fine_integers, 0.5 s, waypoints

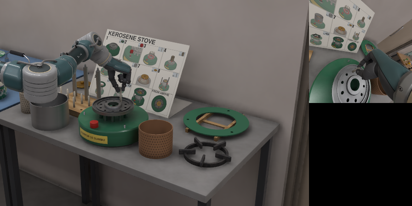R 548 -449 159, 7 -2 -100, 87 -48 7, 0, tips 15 36 124, 16 55 126, 6 44 66, -10 41 59, -21 40 54. Base. Camera -741 -1520 840, 75 53 -40, 58 -81 1
54829,-44914,15942,26576,15686,749,0,1502,3642,12428,1613,5494,12598,624,4433,6647,-971,4114,5927,-2134,4025,5351,0,0,0

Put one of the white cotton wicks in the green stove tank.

54811,-44911,14582,26579,15679,748,0,1605,4273,12239,1714,4842,12396,622,4444,6697,-977,4127,5910,-2103,4027,5342,-9,5,3
